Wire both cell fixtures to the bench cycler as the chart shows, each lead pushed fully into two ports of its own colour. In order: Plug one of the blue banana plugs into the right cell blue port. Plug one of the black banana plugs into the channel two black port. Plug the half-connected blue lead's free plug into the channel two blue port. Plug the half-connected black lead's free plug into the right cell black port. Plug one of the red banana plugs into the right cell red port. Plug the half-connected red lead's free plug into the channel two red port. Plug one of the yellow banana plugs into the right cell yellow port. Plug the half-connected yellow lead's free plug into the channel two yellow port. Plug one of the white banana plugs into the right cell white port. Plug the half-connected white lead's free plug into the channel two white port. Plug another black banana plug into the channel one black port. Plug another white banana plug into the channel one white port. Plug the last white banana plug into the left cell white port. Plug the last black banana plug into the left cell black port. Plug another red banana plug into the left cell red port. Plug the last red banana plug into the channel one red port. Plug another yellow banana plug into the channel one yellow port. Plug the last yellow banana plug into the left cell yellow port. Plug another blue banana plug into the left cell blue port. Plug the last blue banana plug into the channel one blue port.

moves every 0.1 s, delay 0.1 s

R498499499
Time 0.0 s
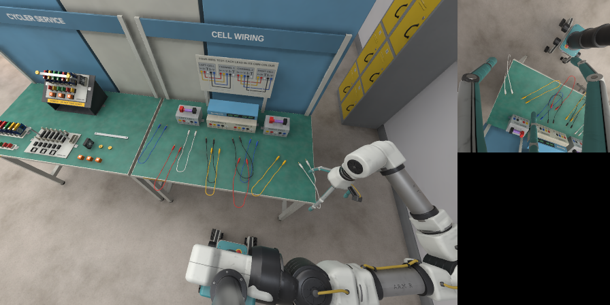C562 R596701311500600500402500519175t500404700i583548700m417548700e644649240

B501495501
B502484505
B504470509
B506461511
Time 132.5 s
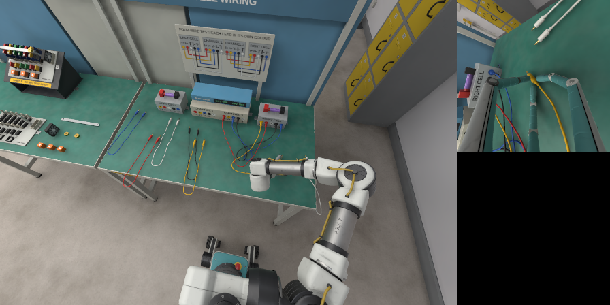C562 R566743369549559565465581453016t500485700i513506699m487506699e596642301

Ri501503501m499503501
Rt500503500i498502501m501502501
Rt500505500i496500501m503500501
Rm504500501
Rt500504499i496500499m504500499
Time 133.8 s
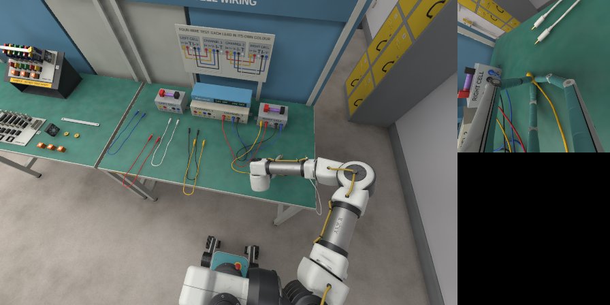C562 R566743369549559565465581453007t500490700i509504700m491504700e596643301

hold
R500497499i498504500m502504500
R499496499
R499493499
R499490499
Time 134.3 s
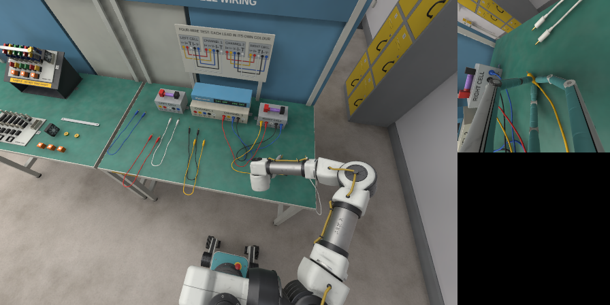C562 R566743368549559565465581453009t500490700i509507700m491507700e596642300

R499484499i498500499m502500499
R499480499i498499499m502499499
R498483500i498498499m502498499
Ri498498499e502493498
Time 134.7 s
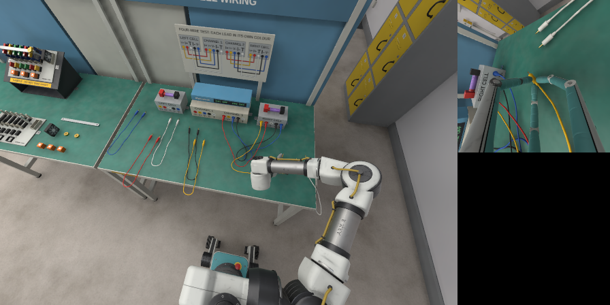C562 R566738368549559565465581453010t500490700i509508700m491508700e597640299

Ri498498499m503498499
Ri498498499m503498499
Rm503498499
hold
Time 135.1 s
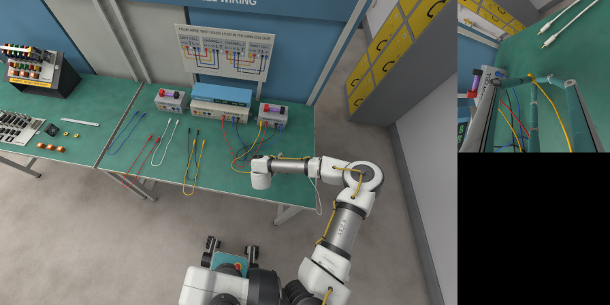C562 R566736368548559565465581453008t500490700i509506699m491506700e597638299

R499499499i497499499m502498499
Rt500502500i498499500
R502491503t500504499i496498499m504498499
R505480509
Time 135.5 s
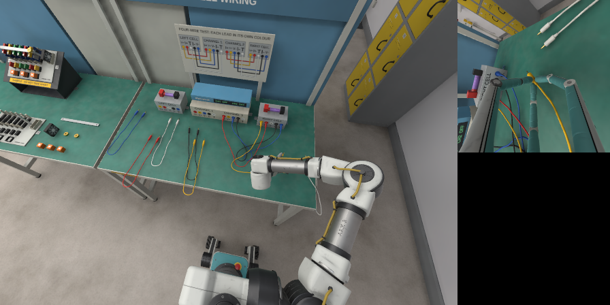C562 R566736368549559565465581453007t500491700i509505700m491505699e597638299

R500474516500498500500
R490476520500497500500t500501499e496486499
R474484524500494500500
R460491528501493499500
